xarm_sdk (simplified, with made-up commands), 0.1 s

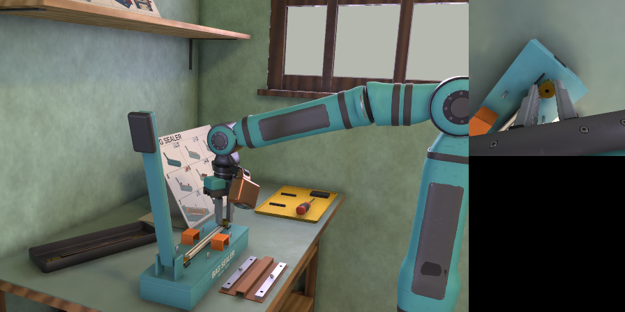R 539 126 886, 0 0 -100, -31 -95 0, 23. Camera -184 1004 1305, 61 -77 -21, -78 -63 3
arm.set_servo_cartesian([538.7, 125.6, 886.3, -180.0, -0.3, -17.8])
arm.set_gripper_position(179)

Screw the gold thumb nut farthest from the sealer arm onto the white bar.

arm.set_servo_cartesian([538.6, 125.7, 886.2, -180.0, -0.2, -36.8])
arm.set_gripper_position(2)
